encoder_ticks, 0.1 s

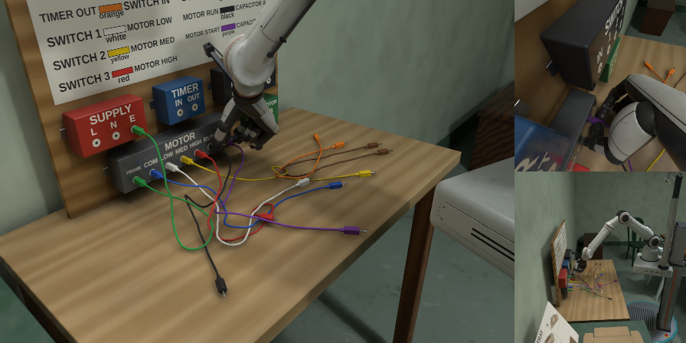R joints -30 46 93 135 -35 -15, 718 291 47, 34 43 -84, 38 -87 -30, 0, tips 27 53 154, 27 80 156, 9 64 89, -15 62 79, -32 59 72. Torso joints 576. Base. Camera -188 637 497, 79 -37 -48, -44 -90 -4
1705,2576,3106,3580,1651,1873,0,27,53,154,27,80,156,9,64,89,-15,62,79,-32,59,72,576,0,0,2048

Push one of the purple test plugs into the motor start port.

1707,2578,3101,3579,1656,1866,0,28,53,154,27,79,156,9,64,89,-15,62,79,-31,59,72,576,0,0,2048
